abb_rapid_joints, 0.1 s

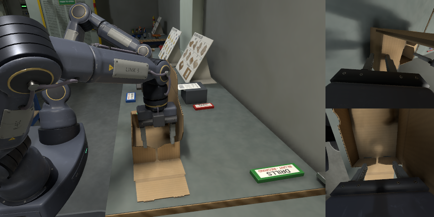R joints 11 35 41 97 -43 71 -48, 461 -114 79, 2 0 -100, 100 8 2, 75. L joints 23 24 31 105 -1 52 8, 441 125 86, 2 -52 -85, 4 -85 52, 33. Torso joints 450. Base. Camera 432 -674 462, 7 90 -43, 99 -10 -3
T_ROB_R: MoveAbsJ [10.9,35.1,41.5,96.6,-43.2,71.4,-48.0], vmax, fine, tool0;
T_ROB_R: g_MoveTo 74.8;
T_ROB_L: MoveAbsJ [23.1,24.0,30.6,104.5,-1.0,52.4,7.9], vmax, fine, tool0;
T_ROB_L: g_MoveTo 33.3;
Set_torso [449.8];
Set_base [0.0,0.0,0.0];

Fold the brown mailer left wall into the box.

T_ROB_R: MoveAbsJ [11.1,36.0,41.0,97.3,-43.4,70.8,-47.8], vmax, fine, tool0;
T_ROB_R: g_MoveTo 76.2;
T_ROB_L: MoveAbsJ [12.2,25.0,25.8,104.0,-11.4,52.6,20.6], vmax, fine, tool0;
T_ROB_L: g_MoveTo 33.7;
Set_torso [448.9];
Set_base [-0.1,0.0,0.0];
